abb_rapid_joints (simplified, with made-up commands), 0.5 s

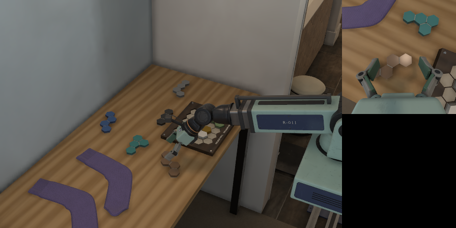R joints -5 75 16 16 18 -39 151, 651 99 53, 57 25 -79, 41 -91 0, 94. Torso joints 692. Base. Camera 41 1274 1194, 37 -72 -59, -89 -46 0
MoveAbsJ [-5.2,74.6,15.9,15.9,18.2,-39.3,150.7], v10, fine, tool0;
g_MoveTo 93.6;
Set_torso [692.0];
Set_base [0.0,0.0,0.0];

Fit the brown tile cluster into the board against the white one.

MoveAbsJ [-5.6,71.3,23.8,23.8,18.7,-35.9,150.4], v80, fine, tool0;
